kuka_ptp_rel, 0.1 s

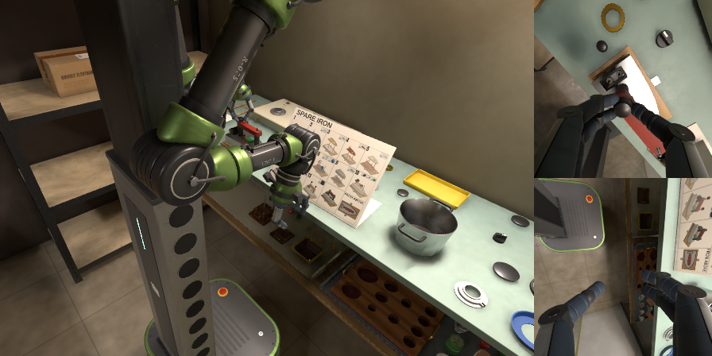R joints -3 -48 130 0 -104 1, 161 -217 164, 31 1 -95, 95 4 31, 49, tips 0 -34 146, 12 32 147, -12 32 147. L joints 32 3 91 38 -82 106, 470 389 146, -1 0 -100, 77 -64 -1, 16, tips 0 18 145, 12 -14 146, -12 -15 146. Torso joints 839. Base. Camera -364 -641 775, 57 58 -59, 73 -68 4

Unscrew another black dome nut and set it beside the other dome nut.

R: GRIP(49.5)
L: PTP_REL {A1 -1.54, A2 -1.29, A3 1.44, A4 -6.17, A5 5.81, A6 12.56}
L: GRIP(0.7)
L: SET_thumb({thumb_x 0.0, thumb_y -1.2, thumb_z -0.3})
L: SET_middle({middle_x 0.0, middle_y 0.9, middle_z -0.4})
